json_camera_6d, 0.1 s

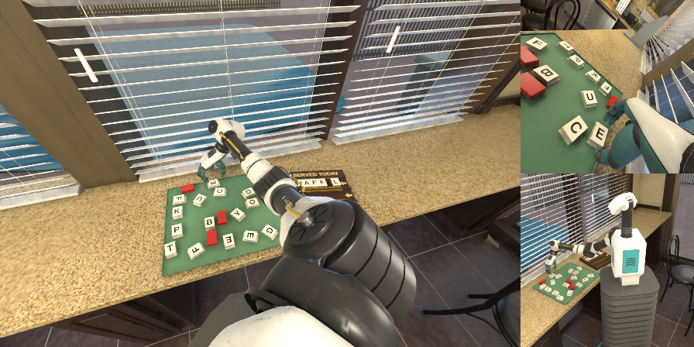R -194 16 843, 0 69 72, -94 25 -24, 49, tips 15 15 124, 23 79 125, 6 79 125, -10 40 66, -22 39 59. Base. Head -56 46. Camera 676, 0 -69 -72
{"arm": {"position": [-0.194, 0.016, 0.843], "rotation": [0.347, 0.677, -0.650, -0.938, 0.247, -0.243], "gripper": 0.049, "thumb": [0.015, 0.015, 0.124], "index": [0.023, 0.079, 0.125], "middle": [0.006, 0.079, 0.125], "ring": [-0.010, 0.040, 0.066], "little": [-0.022, 0.039, 0.059]}, "base": [0.000, 0.000, 0.000], "head": [-0.978, 0.800]}

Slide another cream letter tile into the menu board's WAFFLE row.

{"arm": {"position": [-0.198, 0.016, 0.844], "rotation": [0.347, 0.677, -0.649, -0.938, 0.248, -0.243], "gripper": 0.049, "thumb": [0.015, 0.015, 0.124], "index": [0.023, 0.079, 0.125], "middle": [0.006, 0.079, 0.125], "ring": [-0.010, 0.040, 0.066], "little": [-0.022, 0.039, 0.059]}, "base": [0.000, 0.000, 0.000], "head": [-0.975, 0.800]}
